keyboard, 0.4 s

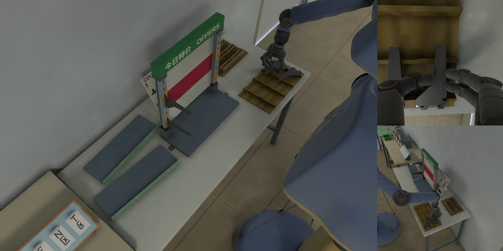R 492 1375 1405, -3 100 3, -72 -4 69, 24, tips 0 -25 158, 15 20 160, -15 23 160. Base. Camera 1399, -1 81 58, 100 1 0

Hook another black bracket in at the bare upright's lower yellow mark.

> a9 r40 s1 k1 q4 j6 x15 thumb 0 2 0 index 0 -1 0 middle 0 -1 1
